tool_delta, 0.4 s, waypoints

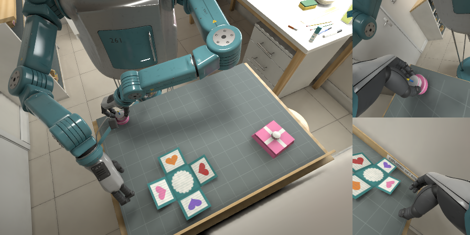R -176 584 124, 12 99 6, 46 0 -89, 64, tips 15 8 125, 21 86 126, 4 87 125. L -247 627 390, 0 100 0, 100 0 -10, 30, tips 15 -22 124, 21 -67 125, 4 -67 125. Base. Camera 695, -4 86 51, 100 4 0

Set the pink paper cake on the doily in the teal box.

R500500500500500500501t500500500i500500500m500499500 L429593459500499446485t500494499i500504499m500501500 B500500500
